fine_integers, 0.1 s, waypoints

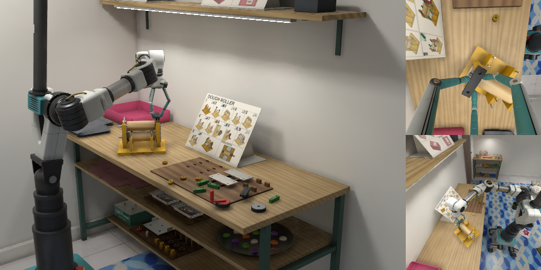R 662 151 981, -1 1 -100, -85 52 2, 38, tips 0 -15 200, 25 18 200, -25 17 200. Base. Camera -722 -2022 1663, 58 76 -29, 79 -61 -1
66154,15092,98088,15287,-27372,-283,3798,0,-1542,19964,2474,1772,19981,-2478,1747,19995,0,0,0

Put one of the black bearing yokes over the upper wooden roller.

66077,15029,97852,15287,-27369,-273,2311,0,-833,19758,2478,1431,19956,-2472,1397,19967,-12,-64,1
